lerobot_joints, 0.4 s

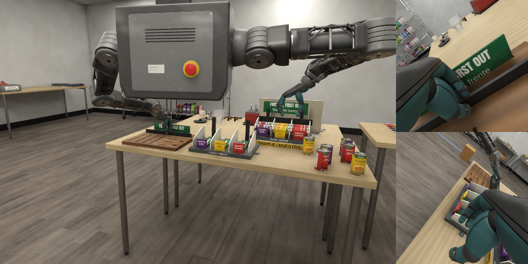R joints 50 98 -63 113 -53 64 102, 372 -399 237, 0 0 -100, 14 99 0, 49, tips 15 15 124, 21 79 126, 4 79 125, -13 79 122. L joints 46 40 -62 69 41 -31 27, 688 278 40, 16 -4 -99, -97 18 -17, 8, tips 15 -35 124, 24 -58 126, 6 -58 126, -10 -40 66. Torso joints 397. Base. Camera -834 -244 431, 95 21 -24, 21 -98 0
{"right_j1.pos": 50.3, "right_j2.pos": 97.8, "right_j3.pos": -62.8, "right_j4.pos": 113.4, "right_j5.pos": -53.1, "right_j6.pos": 64.4, "right_j7.pos": 102.3, "right_grip.pos": 51, "right_thumb_x.pos": 14.8, "right_thumb_y.pos": 15.1, "right_thumb_z.pos": 124.3, "right_index_x.pos": 20.6, "right_index_y.pos": 78.7, "right_index_z.pos": 125.6, "right_middle_x.pos": 3.9, "right_middle_y.pos": 78.6, "right_middle_z.pos": 125.2, "right_ring_x.pos": -12.9, "right_ring_y.pos": 78.7, "right_ring_z.pos": 122.0, "left_j1.pos": 46.0, "left_j2.pos": 40.0, "left_j3.pos": -62.4, "left_j4.pos": 69.2, "left_j5.pos": 41.2, "left_j6.pos": -31.4, "left_j7.pos": 26.9, "left_grip.pos": 8, "left_thumb_x.pos": 15.1, "left_thumb_y.pos": -35.0, "left_thumb_z.pos": 124.2, "left_index_x.pos": 24.0, "left_index_y.pos": -57.6, "left_index_z.pos": 125.8, "left_middle_x.pos": 6.2, "left_middle_y.pos": -58.2, "left_middle_z.pos": 125.8, "left_ring_x.pos": -9.9, "left_ring_y.pos": -40.3, "left_ring_z.pos": 66.3, "t1.pos": 397.2, "forward.pos": 0.0, "left.pos": 0.0, "turn_left.pos": 0.0}

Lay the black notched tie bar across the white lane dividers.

{"right_j1.pos": 50.3, "right_j2.pos": 97.8, "right_j3.pos": -62.9, "right_j4.pos": 113.4, "right_j5.pos": -53.1, "right_j6.pos": 64.4, "right_j7.pos": 102.3, "right_grip.pos": 51, "right_thumb_x.pos": 14.7, "right_thumb_y.pos": 15.2, "right_thumb_z.pos": 124.3, "right_index_x.pos": 20.6, "right_index_y.pos": 78.5, "right_index_z.pos": 125.6, "right_middle_x.pos": 4.0, "right_middle_y.pos": 78.5, "right_middle_z.pos": 125.3, "right_ring_x.pos": -12.9, "right_ring_y.pos": 78.6, "right_ring_z.pos": 122.0, "left_j1.pos": 45.9, "left_j2.pos": 39.9, "left_j3.pos": -62.3, "left_j4.pos": 69.1, "left_j5.pos": 41.0, "left_j6.pos": -31.3, "left_j7.pos": 27.0, "left_grip.pos": 0, "left_thumb_x.pos": 15.1, "left_thumb_y.pos": -34.9, "left_thumb_z.pos": 124.4, "left_index_x.pos": 23.2, "left_index_y.pos": -55.1, "left_index_z.pos": 125.3, "left_middle_x.pos": 6.3, "left_middle_y.pos": -53.4, "left_middle_z.pos": 125.2, "left_ring_x.pos": -9.9, "left_ring_y.pos": -40.3, "left_ring_z.pos": 66.4, "t1.pos": 397.2, "forward.pos": 0.0, "left.pos": 0.0, "turn_left.pos": 0.0}
